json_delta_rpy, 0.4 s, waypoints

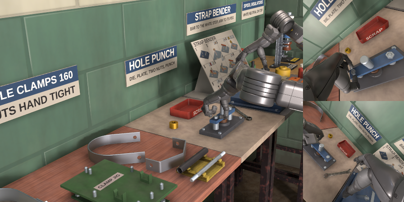R 452 -224 205, 0 0 -100, 100 0 0, 96, tips 15 -12 123, 21 106 124, 4 106 125, -13 107 122, -28 104 102. L 553 9 58, 0 1 -100, -99 12 1, 15, tips 17 -25 106, 18 -66 107, 7 -43 70, -9 -40 61, -21 -39 55. Base. Camera 247 1334 606, 37 -87 -33, -92 -38 -4

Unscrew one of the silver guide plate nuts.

{"right": {"position": {"x": 0.0, "y": -0.6, "z": 0.0}, "rotation": {"roll": 0.1, "pitch": 0.1, "yaw": 0.0}}, "left": {"position": {"x": 2.1, "y": -1.2, "z": -0.3}, "rotation": {"roll": -0.4, "pitch": -0.1, "yaw": -42.8}, "grip": 0.13, "thumb": {"thumb_x": 0.0, "thumb_y": -2.8, "thumb_z": -0.3}, "index": {"index_x": -0.3, "index_y": -0.4, "index_z": -0.2}, "middle": {"middle_x": 0.0, "middle_y": 0.0, "middle_z": 4.0}, "ring": {"ring_x": -1.0, "ring_y": -0.5, "ring_z": 3.9}, "little": {"little_x": 0.2, "little_y": 0.2, "little_z": 3.1}}, "base": {"forward": -0.1, "left": 0.0, "turn_left": 0.0}}
